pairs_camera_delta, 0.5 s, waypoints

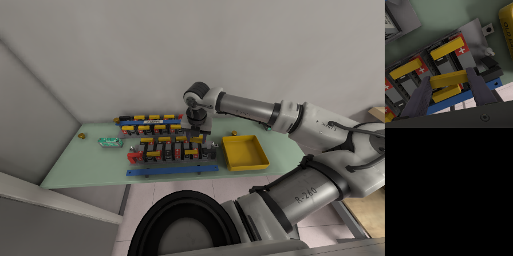R 17 49 550, 1 64 76, 98 13 -12, 53. Base. Head -6 48. Camera 544, 0 -66 -75

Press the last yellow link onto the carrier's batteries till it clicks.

position x=-95 y=+34 z=-23 rotation rx=+0.2 ry=-8.7 rz=-9.3 grip=-10 | base forward=+0 left=+0 turn_left=+0.0
